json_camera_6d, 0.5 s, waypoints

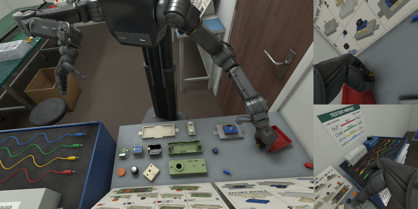R -316 -73 609, 57 82 -3, -82 57 -2, 81, tips 13 -10 103, 18 89 104, 3 90 105, -11 90 102, -24 88 86. L 473 181 735, 26 60 76, -38 -66 65, 20, tips 13 -16 104, 13 -60 105, 5 -37 56, -8 -34 51, -18 -33 46. Base. Camera 1563, -13 -64 -76
{"right": {"position": [-0.316, -0.073, 0.609], "rotation": [0.001, -0.034, -0.999, -0.824, 0.566, -0.020], "gripper": 0.081, "thumb": [0.013, -0.010, 0.103], "index": [0.018, 0.089, 0.104], "middle": [0.003, 0.090, 0.105], "ring": [-0.011, 0.090, 0.102], "little": [-0.024, 0.088, 0.086]}, "left": {"position": [0.473, 0.181, 0.735], "rotation": [-0.890, 0.453, -0.055, -0.377, -0.661, 0.648], "gripper": 0.020, "thumb": [0.013, -0.016, 0.104], "index": [0.013, -0.060, 0.105], "middle": [0.005, -0.037, 0.056], "ring": [-0.008, -0.034, 0.051], "little": [-0.018, -0.033, 0.046]}, "base": [0.000, 0.000, 0.000]}

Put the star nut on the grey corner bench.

{"right": {"position": [-0.316, -0.073, 0.609], "rotation": [0.000, -0.033, -0.999, -0.824, 0.567, -0.019], "gripper": 0.081, "thumb": [0.013, -0.010, 0.103], "index": [0.018, 0.089, 0.104], "middle": [0.003, 0.090, 0.105], "ring": [-0.011, 0.090, 0.102], "little": [-0.024, 0.088, 0.086]}, "left": {"position": [0.449, 0.187, 0.728], "rotation": [-0.740, 0.591, 0.322, -0.258, -0.691, 0.675], "gripper": 0.005, "thumb": [0.015, -0.035, 0.100], "index": [0.015, -0.042, 0.100], "middle": [0.005, -0.037, 0.053], "ring": [-0.008, -0.035, 0.048], "little": [-0.018, -0.034, 0.043]}, "base": [0.000, 0.000, 0.000]}
